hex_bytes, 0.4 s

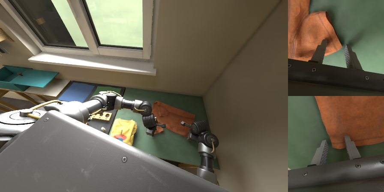R 346 771 197, 7 100 1, 39 -3 92, 40. L 80 770 227, 24 97 -7, -38 3 -92, 42. Base. Head 22 53. Camera 788, 0 80 60, 100 0 0

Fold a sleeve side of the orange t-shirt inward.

80281380C7E380B803B4E7FC7E781B8097FF7E6B31800800800800800
